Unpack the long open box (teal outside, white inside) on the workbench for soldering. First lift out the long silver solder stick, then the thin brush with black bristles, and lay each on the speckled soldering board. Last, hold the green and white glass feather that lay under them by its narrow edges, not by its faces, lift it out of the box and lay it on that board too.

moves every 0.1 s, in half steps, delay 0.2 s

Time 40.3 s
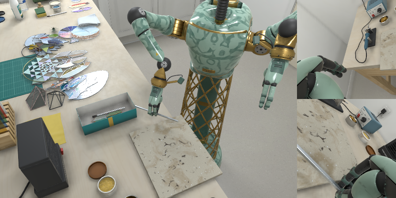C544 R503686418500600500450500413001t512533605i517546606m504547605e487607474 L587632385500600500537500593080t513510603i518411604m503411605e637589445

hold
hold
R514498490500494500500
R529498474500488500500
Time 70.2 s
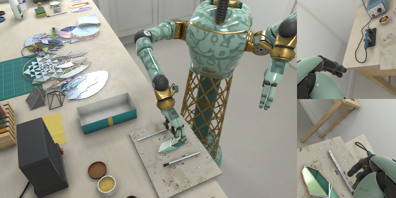C544 R519679387490599493554500416042t513502599i513577599m505537562e493623458 L587632385500600500537500593080t513510603i518411604m503411605e637589445

R502454543e488472528
R501468531e492484518
R503482520e496494509
Re498502500
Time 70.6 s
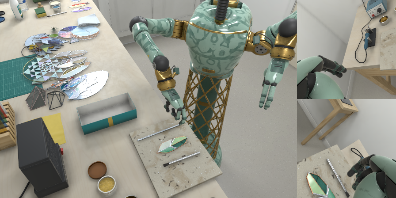C544 R519667396490599493554500416042t513502599i513576599m505537562e489613466 L586632386500600500537500593080t513510603i518411604m503411605e637589445

R501498504
hold
hold
hold
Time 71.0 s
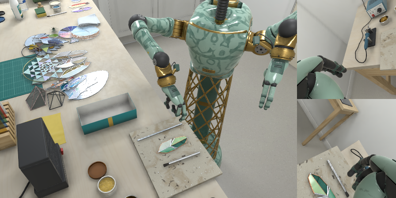C544 R519665397490599493554500416042t513502599i513576599m505537562e488612468 L586632385500600500537500593080t513510603i518411604m503411605e637589445

hold
hold
hold
hold
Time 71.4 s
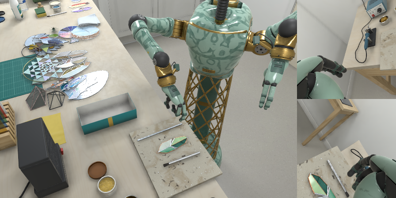C544 R519665397490599493554500416042t513502599i513576599m505537562e488612468 L586632385500600500537500593080t513510603i518411604m503411605e637589445

hold
hold
hold
hold
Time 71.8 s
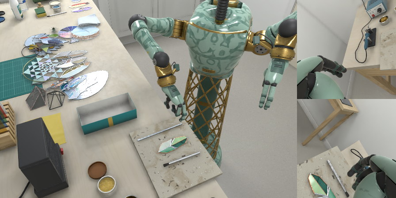C544 R519665397490599493554500416042t513502599i513576599m505537562e488612468 L586632385500600500537500593080t513510603i518411604m503411605e637589445

done
